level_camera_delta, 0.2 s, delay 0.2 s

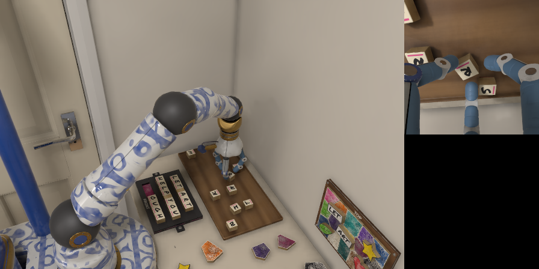R 78 894 943, 0 100 -1, 25 1 97, 37, tips 0 -27 147, 22 13 147, -23 13 147. Camera 934, -1 62 79, 100 1 0

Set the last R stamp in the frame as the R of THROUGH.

R500510500500500500489t500505500i495497499m505496499
